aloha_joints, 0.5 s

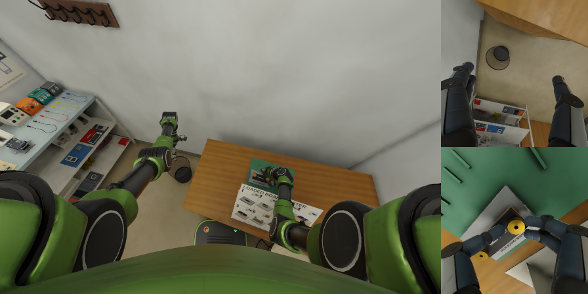R joints 22 1 66 42 -49 101, 459 -315 43, 0 -2 -100, -84 -54 1, 28, tips 0 -23 129, 12 23 131, -12 21 131. L joints 8 39 37 -6 -116 -9, 596 305 204, 0 0 -100, -100 0 0, 126, tips 0 75 145, 12 -74 147, -12 -74 147. Torso joints 822. Base. Camera 103 2 1062, 52 2 -86, 3 -100 0
[0.143, 0.685, 0.644, -0.102, -2.020, -0.155, 1.00, 0.000, 0.075, 0.145, 0.012, -0.074, 0.147, -0.012, -0.074, 0.147, 0.381, 0.014, 1.145, 0.740, -0.853, 1.766, 0.22, 0.000, -0.023, 0.129, 0.012, 0.023, 0.131, -0.012, 0.021, 0.131, 0.822, 0.000, 0.000, 0.000]

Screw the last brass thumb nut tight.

[0.143, 0.687, 0.641, -0.102, -2.019, -0.154, 1.00, 0.000, 0.075, 0.145, 0.012, -0.074, 0.147, -0.012, -0.074, 0.147, 0.429, 0.074, 1.103, 0.770, -1.152, 1.440, 0.23, 0.000, -0.023, 0.129, 0.012, 0.023, 0.130, -0.012, 0.021, 0.130, 0.822, 0.000, 0.000, 0.000]
